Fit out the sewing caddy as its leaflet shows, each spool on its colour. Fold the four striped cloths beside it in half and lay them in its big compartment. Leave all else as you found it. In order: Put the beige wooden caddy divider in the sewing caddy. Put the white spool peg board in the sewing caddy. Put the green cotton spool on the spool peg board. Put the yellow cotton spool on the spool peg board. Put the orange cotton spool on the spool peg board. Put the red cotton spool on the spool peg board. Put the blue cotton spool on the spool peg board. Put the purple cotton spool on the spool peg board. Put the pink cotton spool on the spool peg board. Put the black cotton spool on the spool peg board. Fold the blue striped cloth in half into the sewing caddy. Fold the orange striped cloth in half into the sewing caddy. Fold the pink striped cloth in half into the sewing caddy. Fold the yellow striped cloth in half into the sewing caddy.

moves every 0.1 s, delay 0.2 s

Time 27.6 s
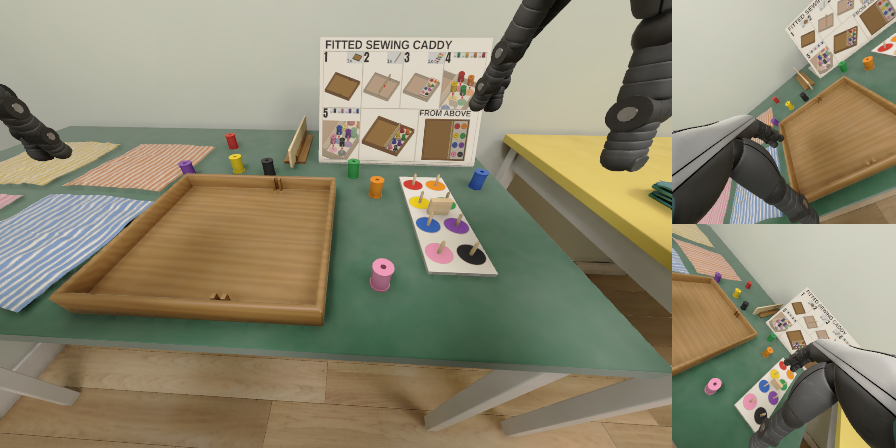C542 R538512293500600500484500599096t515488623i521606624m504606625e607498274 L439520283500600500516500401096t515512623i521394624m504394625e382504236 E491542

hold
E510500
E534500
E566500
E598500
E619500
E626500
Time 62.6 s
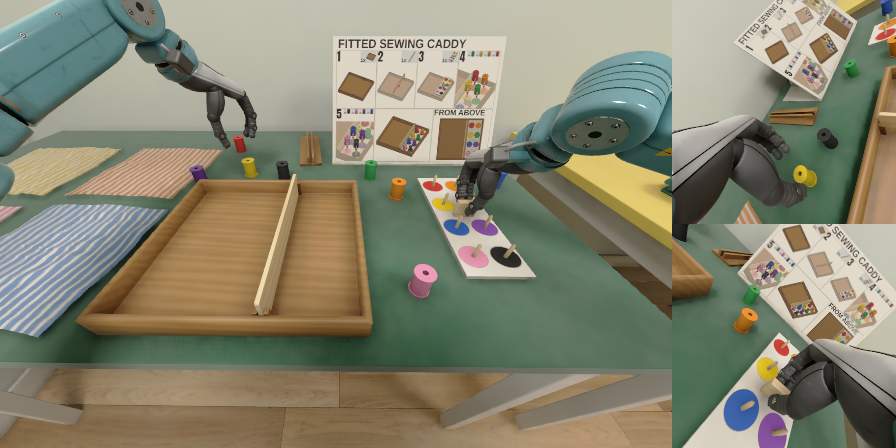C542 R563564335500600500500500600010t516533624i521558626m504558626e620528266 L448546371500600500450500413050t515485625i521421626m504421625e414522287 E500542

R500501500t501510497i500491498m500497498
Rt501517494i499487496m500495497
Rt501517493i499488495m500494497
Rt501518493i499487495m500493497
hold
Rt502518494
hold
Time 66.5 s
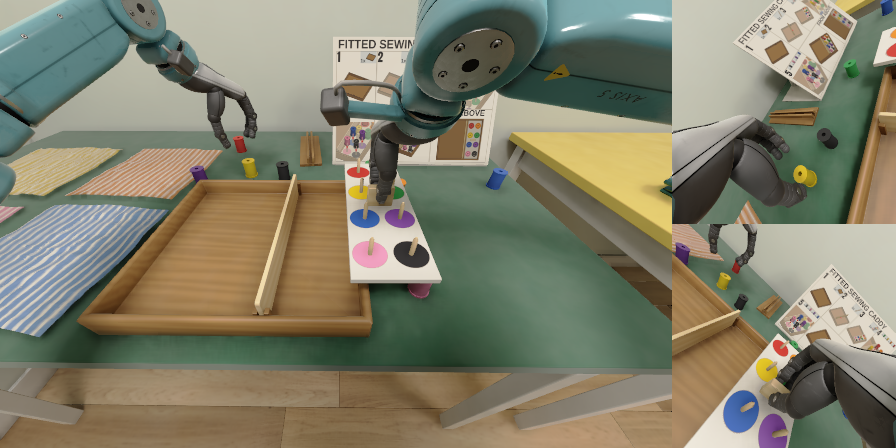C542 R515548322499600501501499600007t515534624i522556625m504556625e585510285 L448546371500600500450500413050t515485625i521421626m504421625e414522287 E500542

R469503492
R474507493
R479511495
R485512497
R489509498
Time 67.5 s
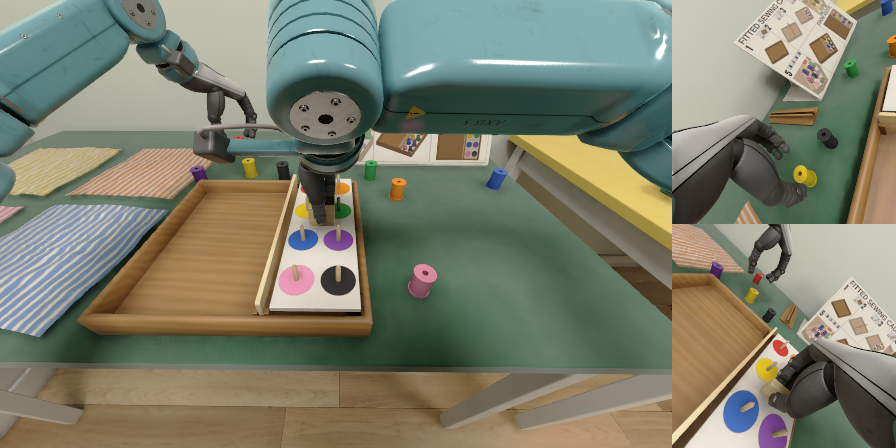C542 R495553317499600501501499600007t515534624i522556625m504556625e569511289 L448546371500600500450500413050t515485625i521421626m504421625e414522287 E500542

hold
R500500500501500500500
R500502500
R500504500
R501505500
R501504500
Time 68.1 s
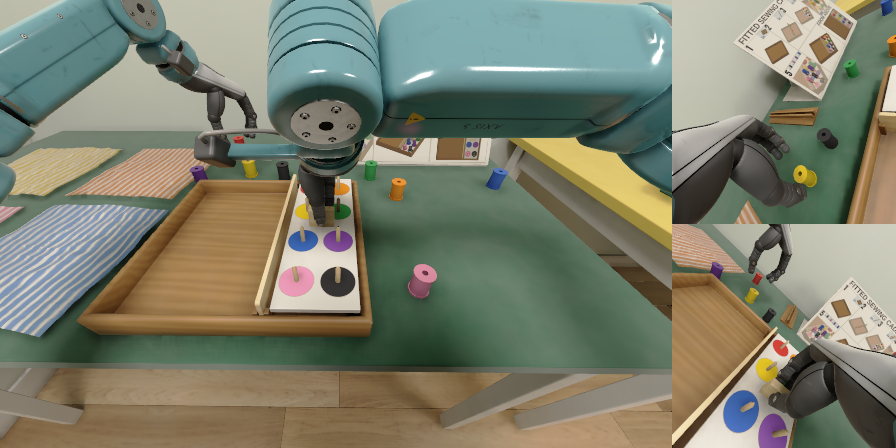C542 R495555317499600502501498600007t515534624i522556625m504556625e569511289 L448546371500600500450500413050t515485625i521421626m504421625e414522287 E500542

R500504500e499497499
R500505500e500500500
R500505500e501503501
R500504500e500503501
R500505500e500502501
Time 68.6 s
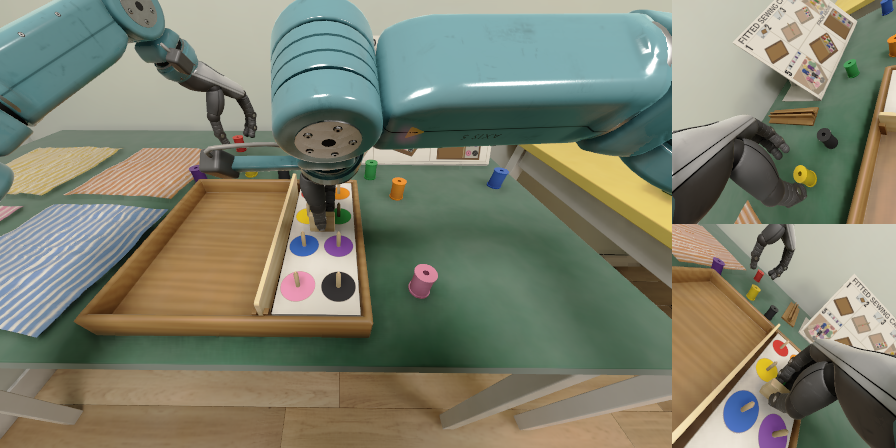C542 R495557317499600502501498600007t515534624i522556625m504556625e569512289 L447546371500600500450500413050t515485625i521421626m504421625e414522287 E500542

R500506500e498502501
R500505500e499500500
R500504500e498500500
R500505500e501503501
R500505500
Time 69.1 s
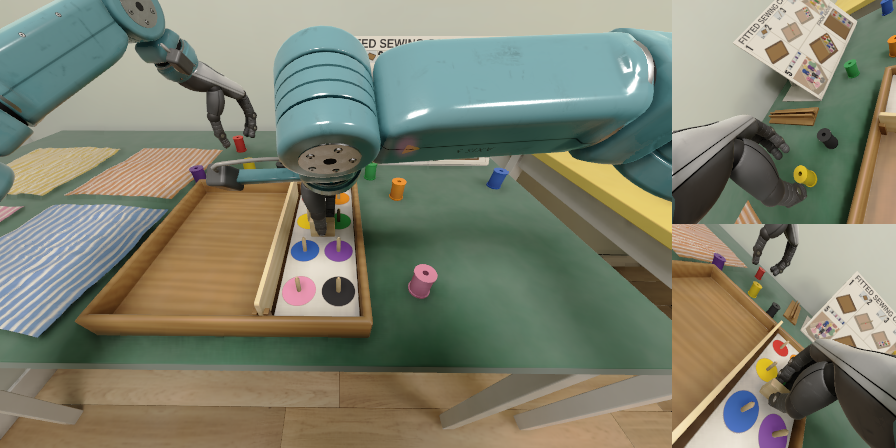C542 R495560317499600502501498600007t515534624i522556625m504556625e569512290 L447546371500600500450500413050t515485625i521421626m504421625e414522287 E500542

R500503500
R500503500
R500503500
hold
hold
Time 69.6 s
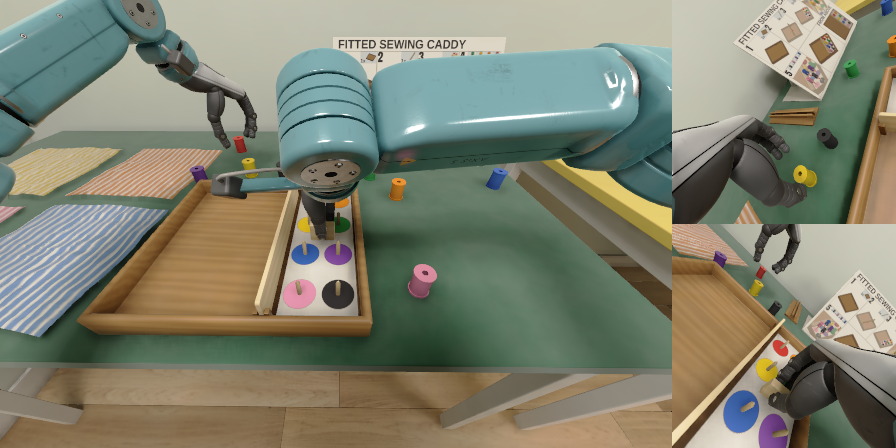C542 R495562317499600502501498600007t515534624i522556626m504556625e569514290 L448546371500600500450500413050t515485625i521421626m504421625e414522287 E500542

Rt501509497i499493498m501497499
R500501500t500501500i500499500m500499500
Rt500499500i500501500m500501500
Rt500499500i500502500m499502500
Rt500498500i500502500m500503500
Rt500498500i500503500m500503500
Rt500492500i500509500m500509500
Rt500494500m500508500
Rt500497500
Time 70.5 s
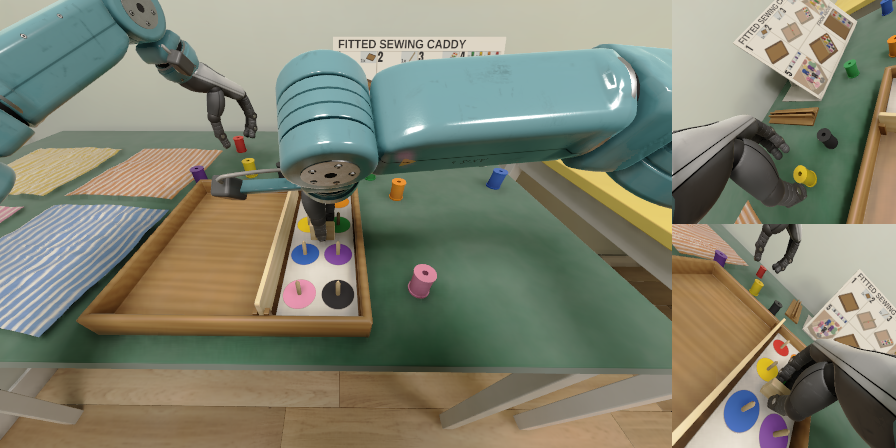C542 R495562317499600502501498600014t515531624i522559626m504560625e569514290 L448546371500600500450500413050t515485625i521421626m504421625e414522287 E500542

hold
Ri499501500
R500495500
R500486501m501500500
R501476504500499499500
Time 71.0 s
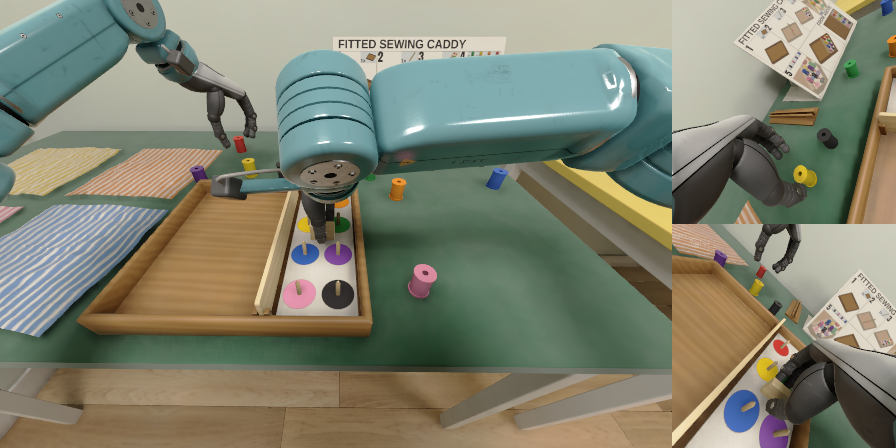C542 R495561317499600502501498600026t515526624i521567626m503567625e569513290 L448546371500600500450500413050t515485625i521421626m504421625e414522287 E500542

R503468508
R508472516500497500500
R514484527500495500500
R517495535500494500500
R518499537500493500500
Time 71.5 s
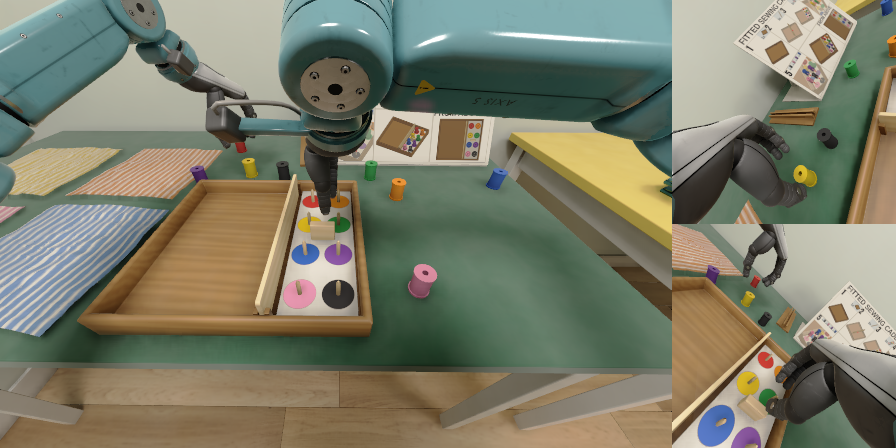C542 R498549324499600501497499600026t515527624i521567626m504567625e572510288 L448546371500600500450500413050t515485625i521421626m504421625e414522287 E500542

R519500536500493500500
R519500536500493500500
R519500537500493500500
R518500537500493500500
R518500536500493500500
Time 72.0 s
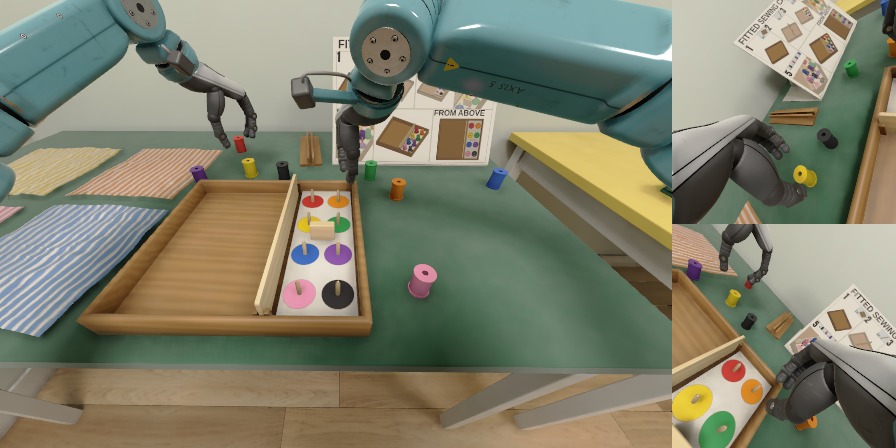C542 R507549341499600501485499599026t515527624i521567626m504567625e577514289 L448546371500600500450500413050t515485625i521421626m504421625e414522287 E500542

R518500536500493500500
R518501537500493500500
R518502536500493499500
R515507533501494499500
R510513527501495500500
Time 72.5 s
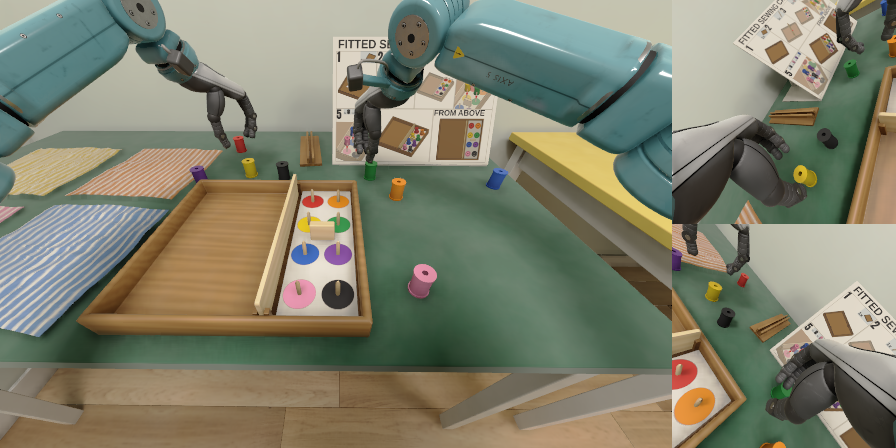C542 R518549363500600499471501596026t515527624i521567626m504567625e575519291 L447546371500600500450500413050t515485625i521421626m504421625e414522287 E500542

R506517521501496500500
R504515515
R502510509500499500500
hold
hold
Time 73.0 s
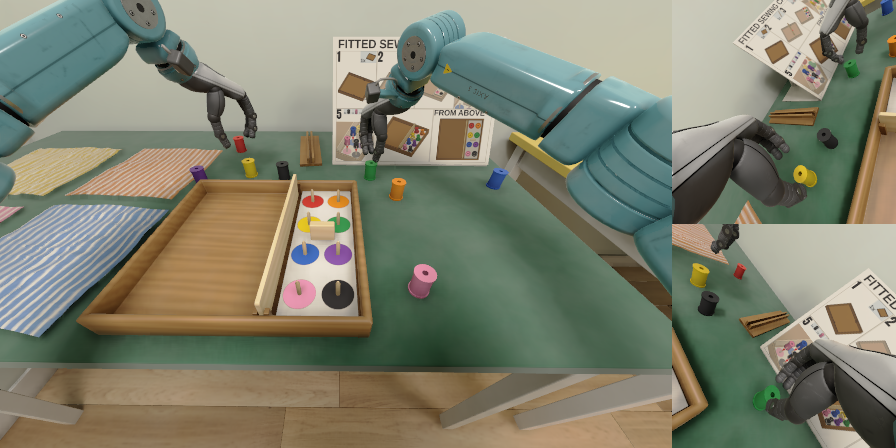C542 R521556373500600500466500594026t515527624i521567626m504567625e570524293 L448546371500600500450500413050t515485625i521421626m504421625e414522287 E500542

R500500500
hold
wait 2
Rt500495500i500505500m500505500 L500503501
Rt500489500i500511500m500511500 L500506503
R500502500 L499509504
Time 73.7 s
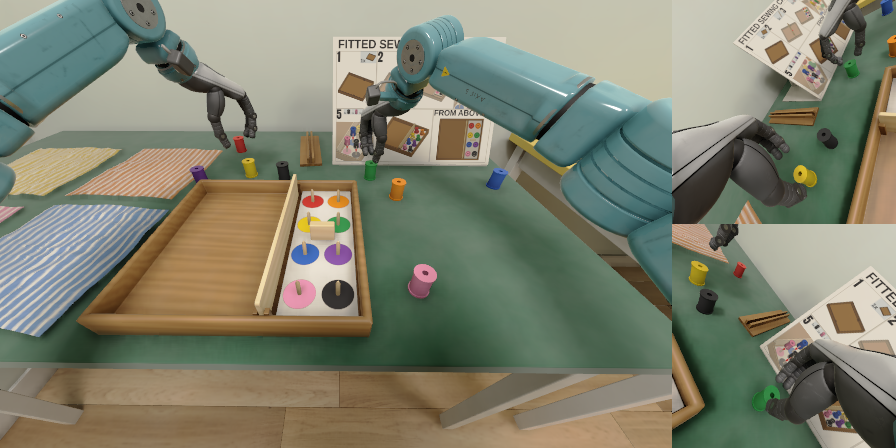C542 R521556373500600500466500594027t515526624i521568626m504568625e570524293 L448546371500600500450500413050t515485625i521421626m504421625e414522287 E500542

L499510505
R500503500 L499512506
R500504500 L500512506
R500505500 L500512505
R500505500 L500512505
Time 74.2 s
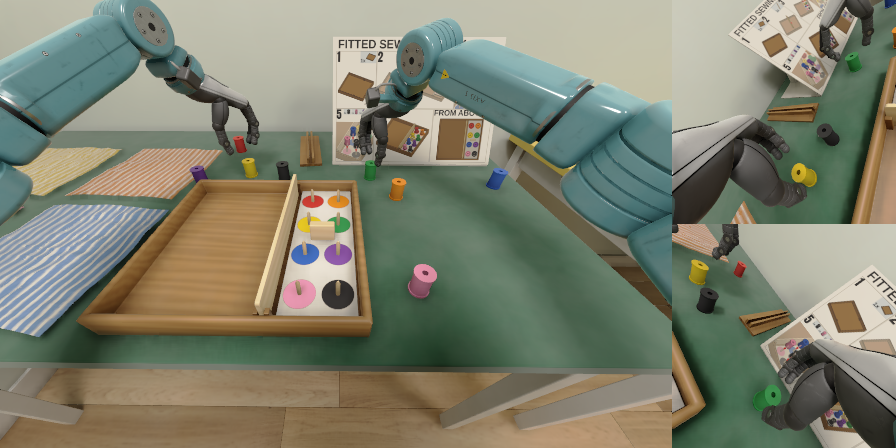C542 R521557373500600500466500594047t515516624i521578626m504578626e570525293 L447552374500600500450500413050t515485625i521421626m504421625e415525288 E500542

R500506500 L499513505
R500507500 L500513504
R500507500 L500512502
R500508500 L500512501
R500508500 L499512500
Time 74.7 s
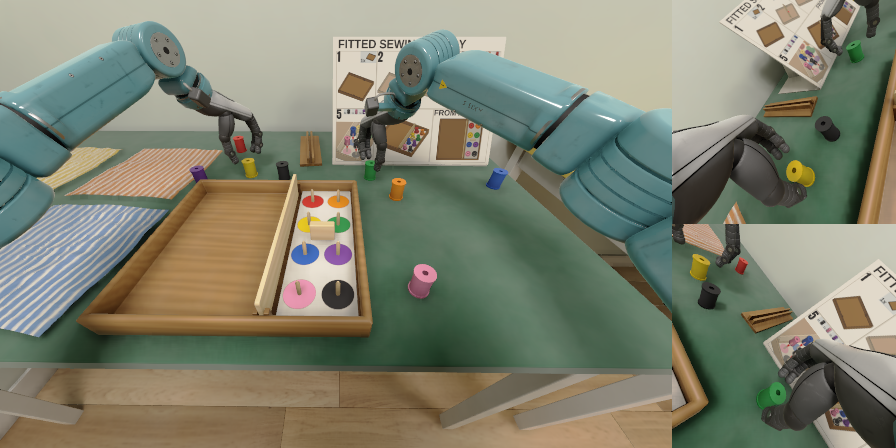C542 R521561373500600500466500594047t515516624i521578626m504578626e571526293 L447559376500600500450500413050t515485625i521421626m504421625e416528289 E500542

R500507500 L500510500
R500505500 L500508500
R500504500 L500506500
hold
hold
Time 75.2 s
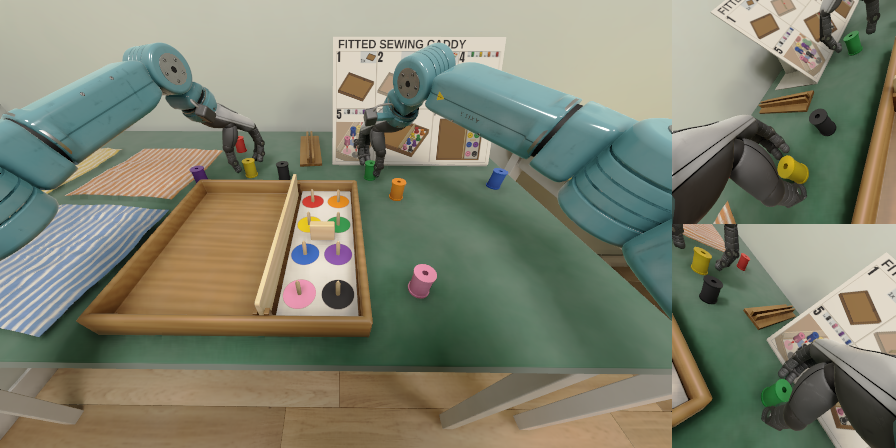C542 R521564373500600500466500594047t515516624i521578626m504578626e572528293 L447564376500600500450500413050t515485625i521421626m504421625e414531289 E500542

hold
Rt500506500i500494500m500495500 Lt500495500i500505500m500505500
hold
Ri500494500m500495500 Lt500495500i500505500m500505500
Rt500504500i500494500m500495500 Lt500495500i500506500m500505500
Rt500504500i500494500m500495500 Lt500496500i500506500m500505500
Rt500504500i500493500m500495500 Lt500496500i500506500m500505500
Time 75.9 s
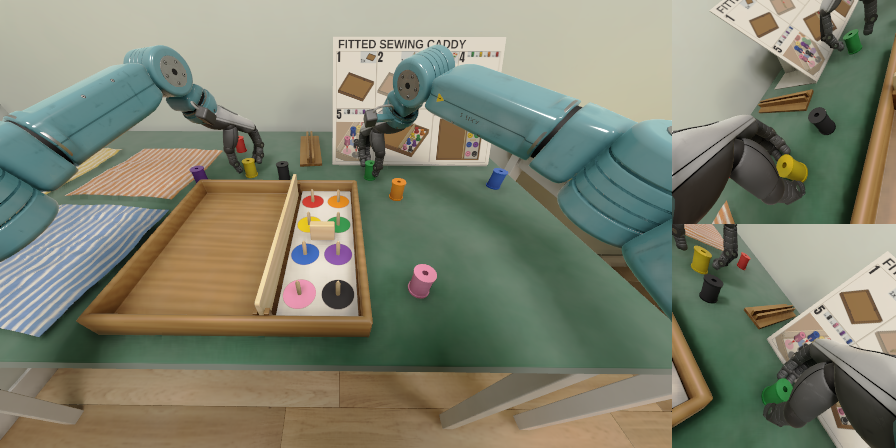C542 R521564373500600500466500594036t515521624i521572626m504573626e572528293 L447564376500600500450500413040t515481625i521426626m504426625e414531289 E500542

Rt500504500i500493500m500494500 Lt500495500i500506500m500505500
Rt500505500i500493500m500495500 Lt500495500i500506500m500505500
Ri500493500m500494500 Lt500495500i500506500m500505500
Rt499500500i500493500m500494500 Lt500495500i500506500m500505500
Rt500503499i500497499m500499499 Lt500499500i500502500m500505500
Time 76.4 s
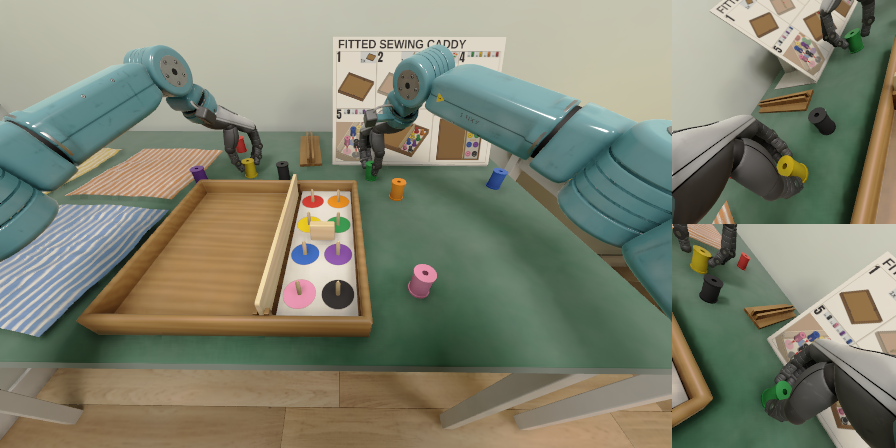C542 R521564373500600500466500594024t515526625i521563626m504566626e572528293 L447564376500600500450500413027t515475625i521434626m504433625e414531289 E500542

Rt500509498i500495498m500499499 Lt500497499i500503499m500501499
Rt501515496i500495497m500499498 Lt501492498i500505498m500501499
Ri500493497 Lt501487497i500507498m501502499
Rt501513497i499492497m500495498 Lt501486497i500508498m501504499
Ri499491497
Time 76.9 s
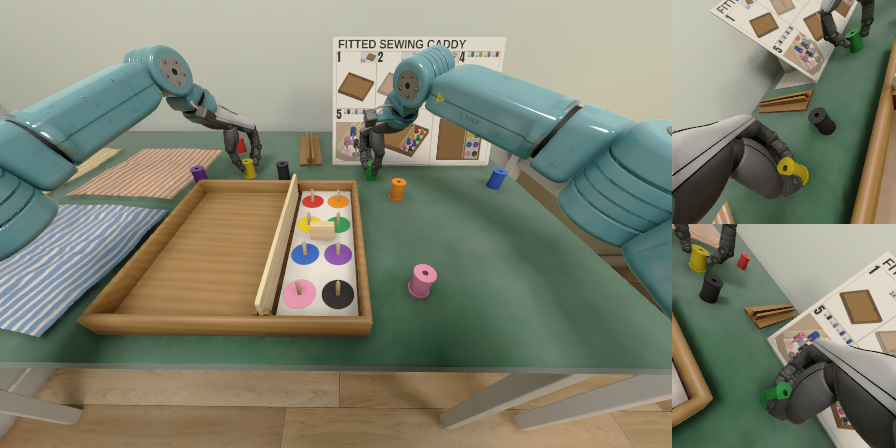C542 R521564373500600500466500594020t515528624i521560626m504565625e572528293 L447564376500600500450500413022t515473625i521438626m504436625e414531289 E500542

Li499509497m500505498
hold
hold
hold
R500490500 L500495500
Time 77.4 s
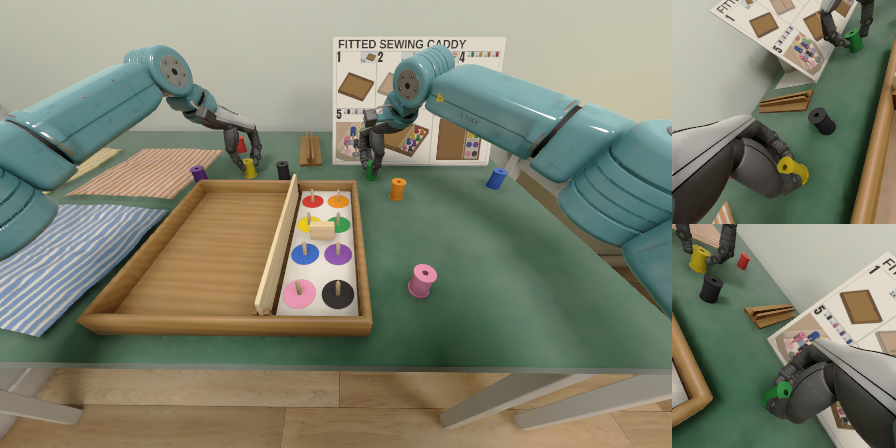C542 R521564373500600500466500594019t515528624i521560625m504564625e572528293 L447564376500600500450500413020t515472625i521438626m504436625e414531289 E500542

R500479500 L500488500
R499468498 L501481500
R498464494500499500500 L501478500
R492471483500496500500 L500476499
R488482472500494500500 L500476497
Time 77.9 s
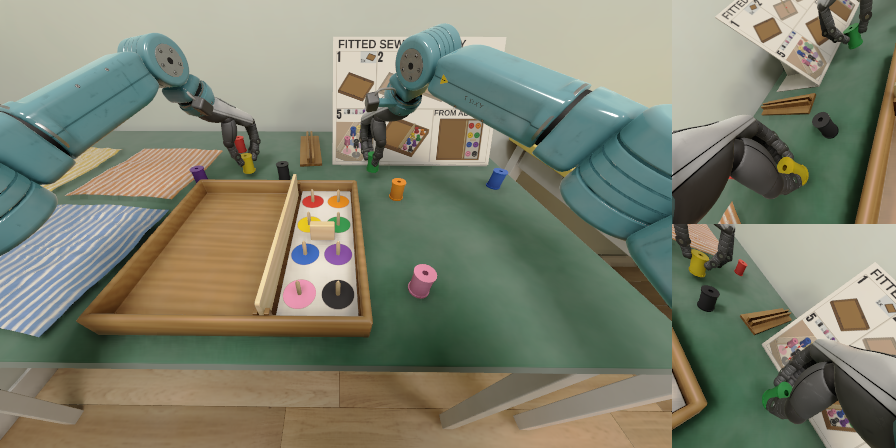C542 R521554373500600500465500594019t515528624i521559625m504564625e570522292 L447558376500600500450500413020t515472625i521438625m504436625e417528289 E500542

R485492464500492500500 L502479491
R484496462500492500500 L504483485e485491494
R483499461500492500500 L504489481e478494491
R483500461500491500500 L505494478
R483500461499491500500 L505496477
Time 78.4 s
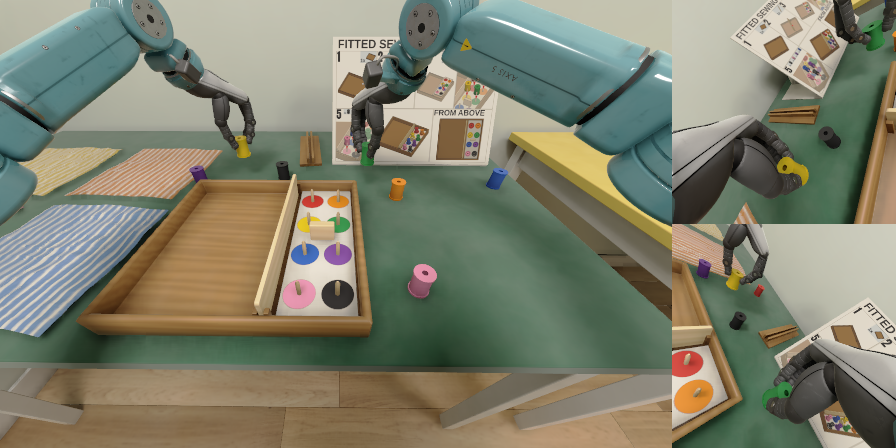C542 R514547356500600501454500589019t515528624i521559625m504564625e580519290 L448547371500600500450500413020t515472625i521438625m504436625e413522287 E500542

R484499461499492500500 L506497476
R483499462499492500500 L506498476
R484500463499492500500 L505498477
R485502466499493500500e504495497 L505498479
R488504471500494500500 L504498482
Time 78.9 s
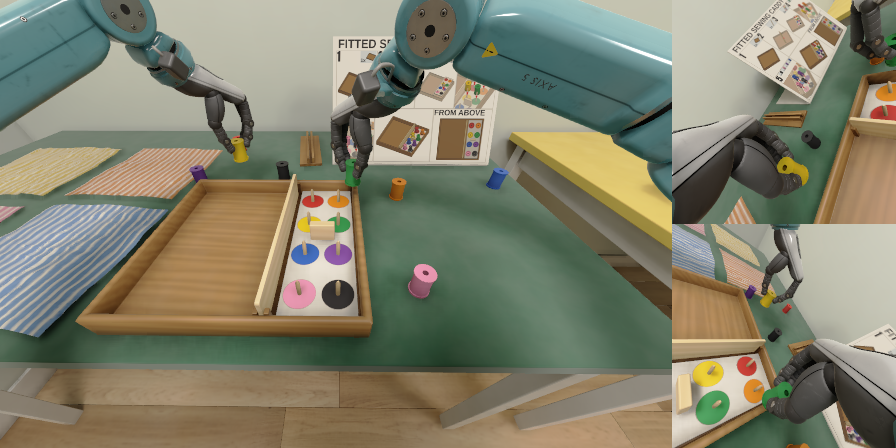C542 R505547336500600500441500581019t515528624i521559625m504564625e584519288 L451545359500600501450500413020t515472625i521438625m504436625e402523281 E500542

R491508480 L503498486
R494511488 L503499490
R497508494 L502500495
hold
hold
